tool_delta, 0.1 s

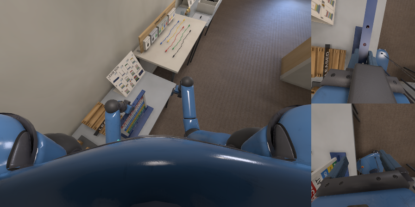R 184 735 416, -2 99 14, 94 7 -32, 94. L -176 691 297, 20 91 37, 88 0 -48, 27. Base. Camera 1039, 0 90 43, 100 0 0

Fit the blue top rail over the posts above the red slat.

R500500500 L498500504500500500473 B500500500
